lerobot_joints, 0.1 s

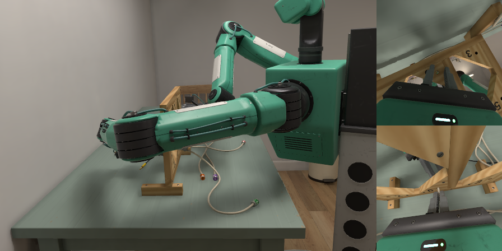R joints 123 -14 -110 112 -113 61 -69, 417 219 891, 57 29 -77, 46 -89 1, 4. L joints 87 59 -98 94 150 -91 -142, 480 249 879, -60 -67 -44, 38 -73 57, 26. Torso joints 499. Base. Camera -179 1101 1243, 53 -81 -25, -84 -54 -5
{"right_j1.pos": 122.9, "right_j2.pos": -14.3, "right_j3.pos": -110.1, "right_j4.pos": 111.8, "right_j5.pos": -112.6, "right_j6.pos": 60.7, "right_j7.pos": -69.0, "right_grip.pos": 4, "left_j1.pos": 86.7, "left_j2.pos": 58.7, "left_j3.pos": -98.0, "left_j4.pos": 94.1, "left_j5.pos": 150.3, "left_j6.pos": -90.7, "left_j7.pos": -142.1, "left_grip.pos": 23, "t1.pos": 499.3, "forward.pos": 0.0, "left.pos": 0.0, "turn_left.pos": 0.0}

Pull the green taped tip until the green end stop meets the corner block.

{"right_j1.pos": 122.6, "right_j2.pos": -14.5, "right_j3.pos": -110.4, "right_j4.pos": 110.6, "right_j5.pos": -112.5, "right_j6.pos": 60.2, "right_j7.pos": -70.0, "right_grip.pos": 0, "left_j1.pos": 86.8, "left_j2.pos": 58.7, "left_j3.pos": -98.0, "left_j4.pos": 94.1, "left_j5.pos": 150.3, "left_j6.pos": -90.7, "left_j7.pos": -142.1, "left_grip.pos": 23, "t1.pos": 499.3, "forward.pos": 0.1, "left.pos": 0.1, "turn_left.pos": 0.0}
